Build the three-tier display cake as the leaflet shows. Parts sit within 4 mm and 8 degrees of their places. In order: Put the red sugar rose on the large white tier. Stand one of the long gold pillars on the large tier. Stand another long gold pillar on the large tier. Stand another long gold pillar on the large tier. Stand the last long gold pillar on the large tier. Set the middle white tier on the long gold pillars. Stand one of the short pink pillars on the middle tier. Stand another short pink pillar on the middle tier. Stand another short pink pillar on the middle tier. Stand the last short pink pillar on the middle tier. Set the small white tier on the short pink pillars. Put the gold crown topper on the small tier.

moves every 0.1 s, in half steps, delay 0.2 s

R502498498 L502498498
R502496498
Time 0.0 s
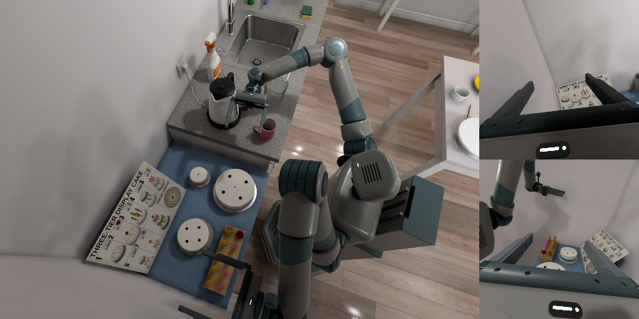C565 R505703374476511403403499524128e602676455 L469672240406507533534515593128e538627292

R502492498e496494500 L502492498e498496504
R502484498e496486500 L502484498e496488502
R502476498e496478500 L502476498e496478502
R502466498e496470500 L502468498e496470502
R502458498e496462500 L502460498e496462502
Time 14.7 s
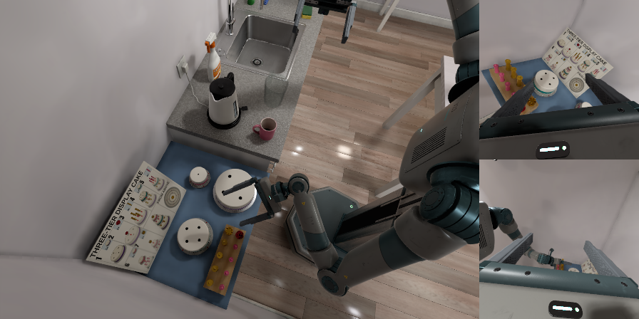C565 R556608393472511405404500528128e657581470 L496727296416551479454456577128e589721237

L539582465475522467500e533500477
L539574469479520468500e532500479
L537566471483518472500e528500481
L535558473485518474500e526500483
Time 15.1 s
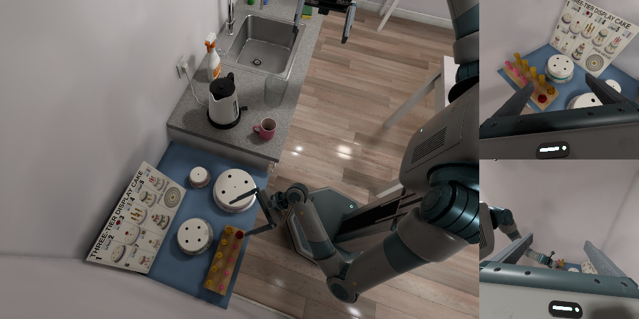C565 R556608393472511405404500528128e657580469 L502741291425563480457476587128e594721234

L533550475488516478500e522500486
L529542477490514480500e520498488
L526536481492512484500e516498490
L524530483494510486500e512498492
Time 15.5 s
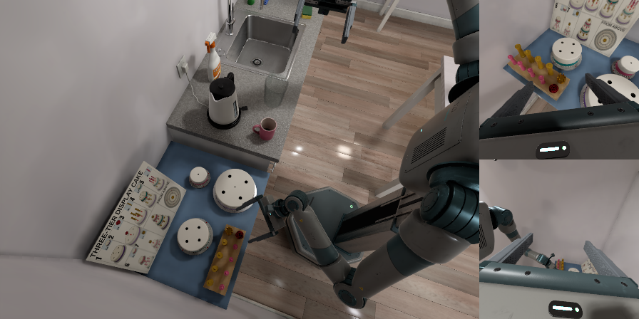C565 R556608393472511405404500528128e657581469 L508752286434573482465492593128e600721229

L520524488494508488500e510500494
L516516490496506492500e506500496
L510510492498504494500e504500498
hold
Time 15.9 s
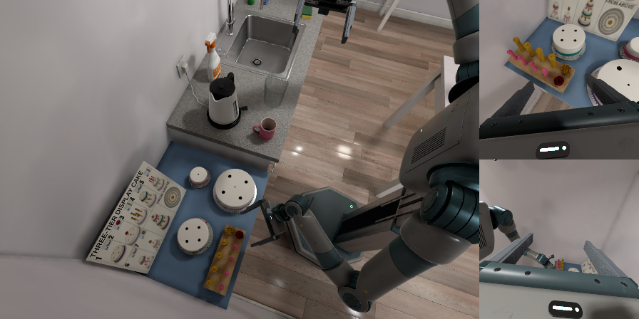C565 R556608393472511405404500528128e657581469 L511757284439577482470498595128e602721228

hold
hold
hold
hold
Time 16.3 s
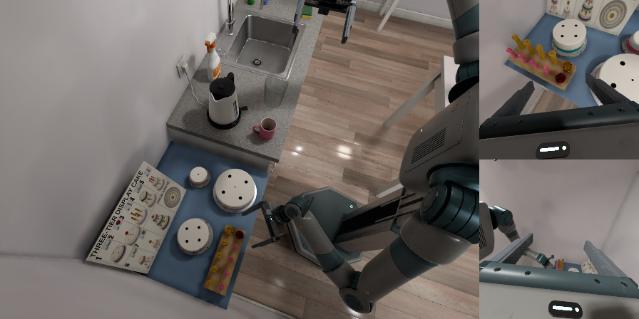C565 R556608393472511405404500528128e657581469 L512759283440578483472500596128e603721227

L502498500
L504498500
L504496498
hold
L502498498
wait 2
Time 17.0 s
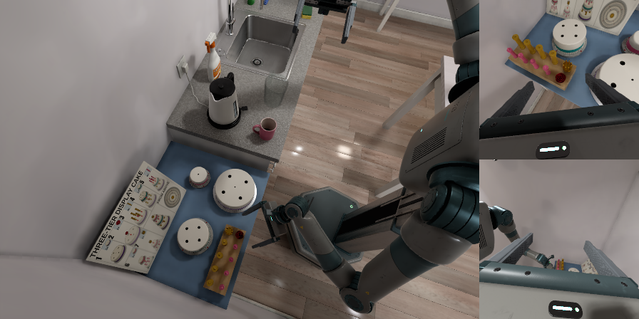C565 R556608393472511405404500528128e657581469 L513758283440578483472500596128e603721227

L502500500500500500460
L502508500500500500460
L502516500500500500460
L500528500498500500460
L496538500498500502464
L486552498
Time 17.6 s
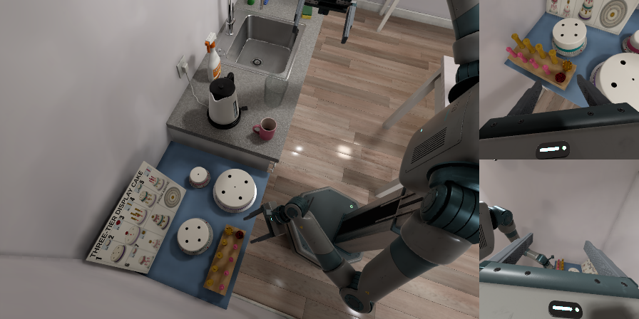C565 R556608393472511405404500528128e657581469 L513760283440578483472500596086e603721227

L474562493
L462566489
L456564485
L460556487e484502512
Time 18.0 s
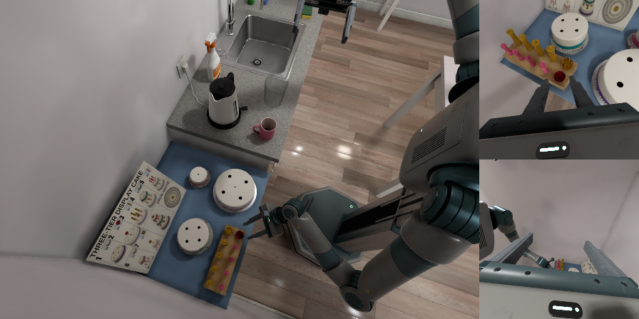C565 R556608393472511405404500528128e657581469 L510768283440578482471501596050e603721228

L468542489e488502512
L482524492
L492510496
hold
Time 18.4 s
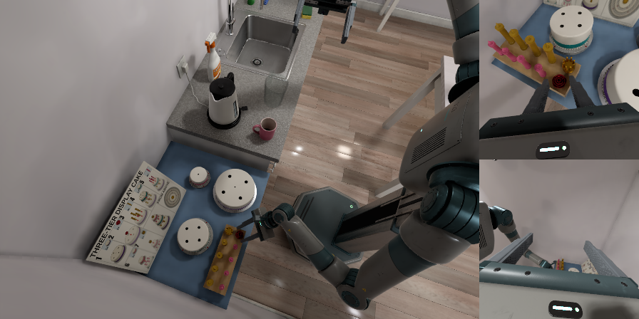C565 R555608393472511405404500528128e657580469 L503778281440578482472501596050e601721230

hold
hold
L502498498500500500482
hold
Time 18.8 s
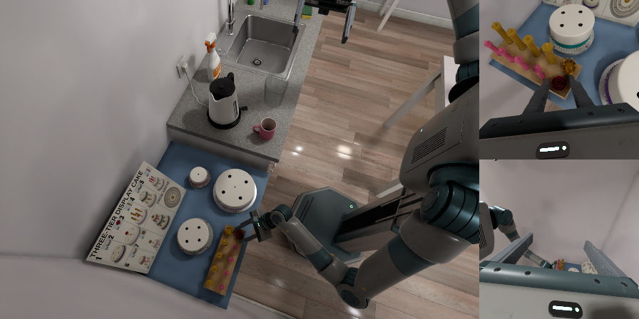C565 R556608393472511405404500528128e657580470 L502779280440578482472500596050e601721230

hold
hold
L502494500
L502470500
L500444506500502500500
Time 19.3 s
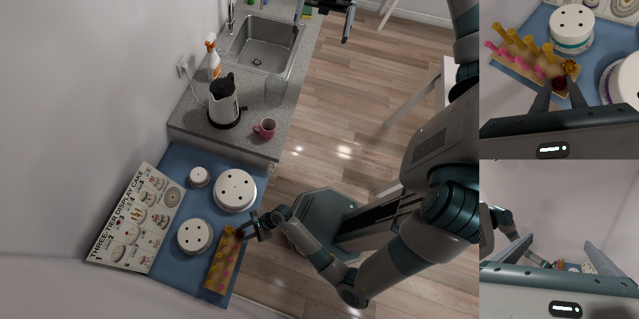C565 R556608393472511405404500528128e657581470 L502779280440578482472501596036e601721230

L497430538502512500500
L494432574500522500500
L490444606500532500500e453504537
L487452626500536500500e449506549
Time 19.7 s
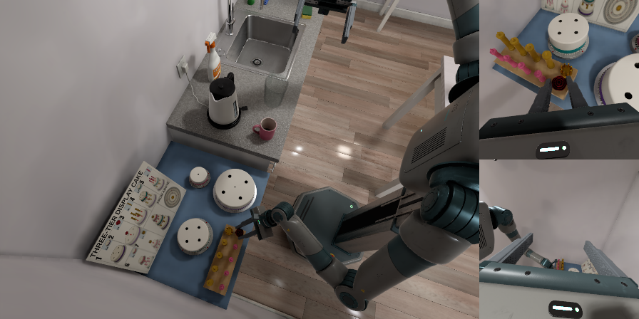C565 R556608393472511405404500528128e657580469 L502771284439578484475500597036e599720229

L487462634500538500500e447506555
L487466636500538500500e445504559
L489472634502538500500e445502559
L489476632502538500500e447500561
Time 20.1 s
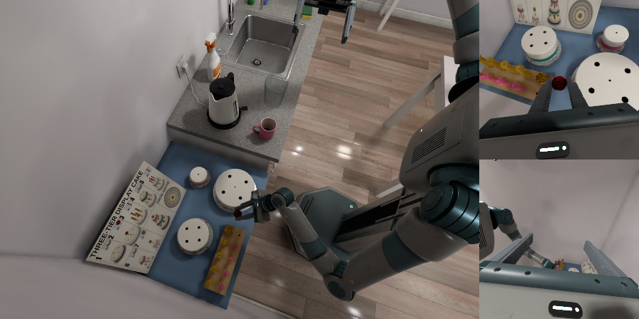C565 R556608393472511405404500528128e657581469 L499763304437578496495501600036e591721236

L491484630502538500500
L491494620500536500500
L492506594500528500500
L495516562502520500500
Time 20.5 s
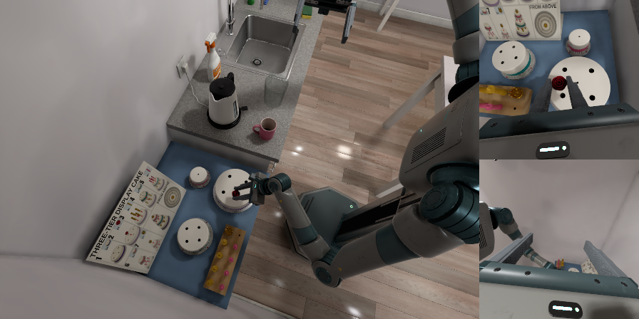C565 R556608393472511405404500528128e657581469 L497760327438578510517501599036e582721246

L499514532502512500500
L502508512
hold
hold
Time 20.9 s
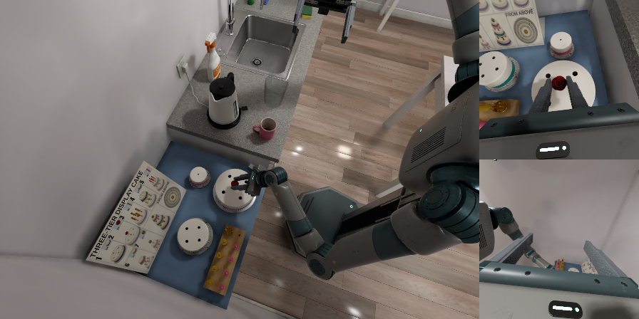C565 R556608393472511405404500528128e657581469 L496763337440578517528501596036e578721251

hold
hold
L500512500
L502524502
L502538502
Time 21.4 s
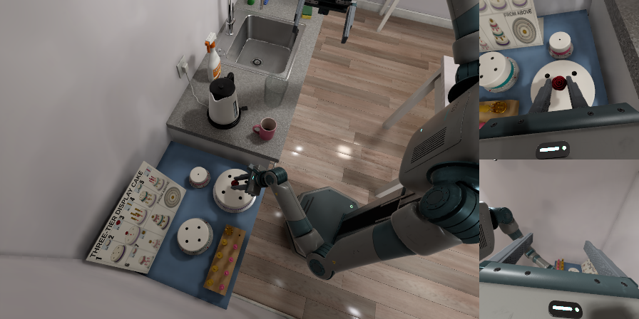C565 R556608393472511405404500528128e657581470 L496763338440578517528501596036e578721251

L502544500e514508510
L502544498
L502536498
L502522498
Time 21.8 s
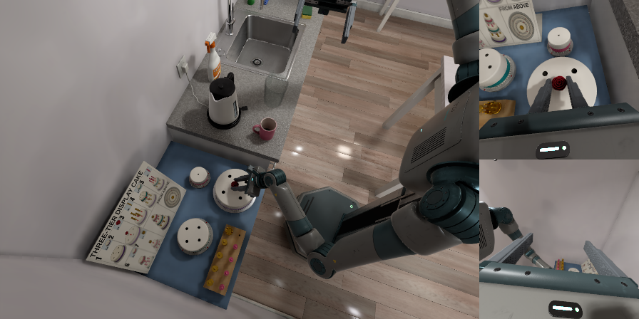C565 R556608393472511405404500528128e657580470 L496769338440578517528501596036e579722252

hold
hold
hold
hold
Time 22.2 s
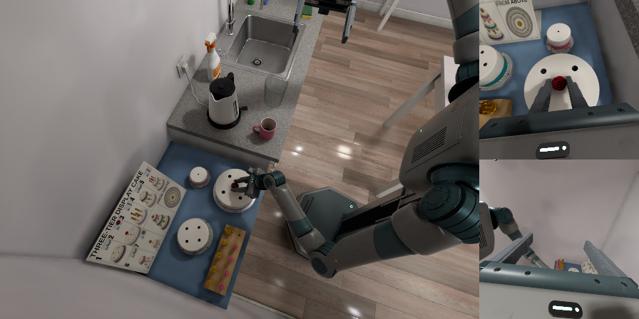C565 R556608393472511405404499528128e657580470 L496773338439578517528500596036e581722253

L502504498500500500514
hold
hold
hold
L506484498
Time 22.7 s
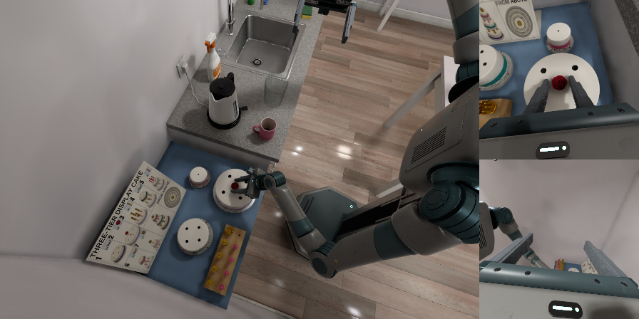C565 R556608393472511405404500528128e657581470 L497774338439578517528501596050e581722253

L514466496
L517448474500492500500
L513436440500480500500
L506440402500468500500e519500466
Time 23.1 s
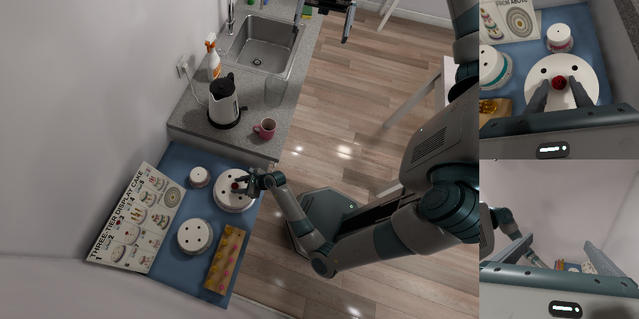C565 R556608393472511405404500528128e657580470 L497772338439578517528501596050e581722252

L499454374500460500500e527500455
L493472358500456502500e531498451
L489484350500456502500e529494449
L489492350500456502500e529494449
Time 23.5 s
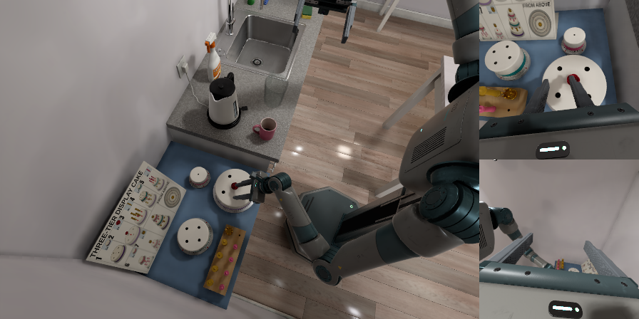C565 R556608393472511405404500528128e657581470 L499762325438578509514500599050e583722246

L489494352500456502500e527492453
L489496354498456502500e523492457
L489498356498458502500e521490462
L489500376498464500500e517492470
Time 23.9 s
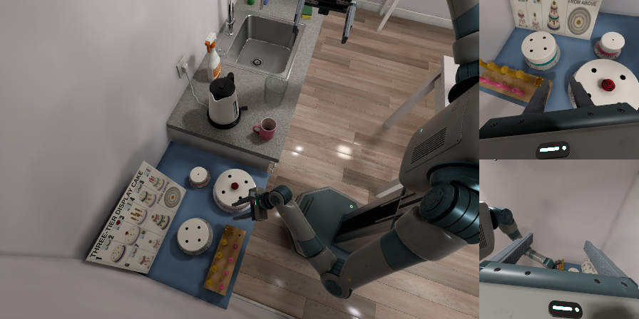C565 R556608393472511405404500528128e657581470 L497760300437577493488499599050e589721236

L490502402500472500500
L493502436500480500500
L497502466
hold
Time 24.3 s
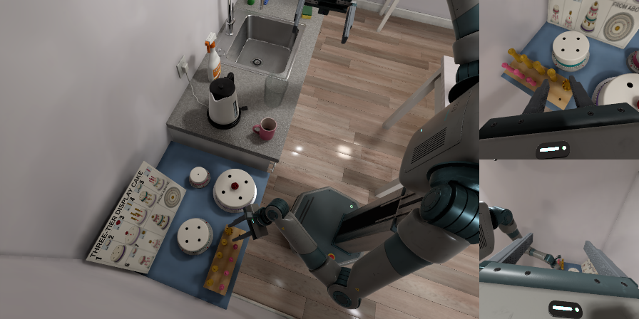C565 R556608393472511405404500528128e657580470 L494761279440577480468500595050e592719230

hold
hold
L492510496500500500494
L482522492
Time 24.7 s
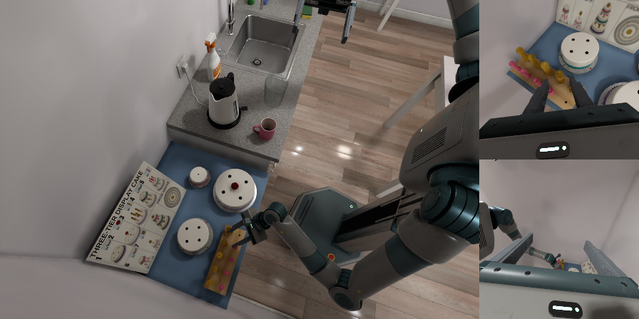C565 R556608393472511405404500528128e657580470 L494761274441577477463500593050e593719229

L468538487
L462548485
L462548485500500502500
L470538489
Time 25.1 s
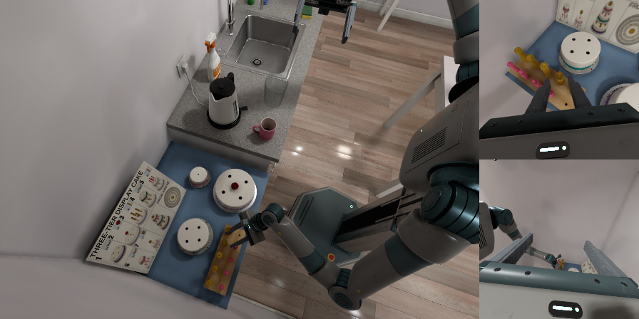C565 R556608393472511405404500528128e657580470 L491764273441577476463500593044e592719230

L482522492
hold
L500502498
hold
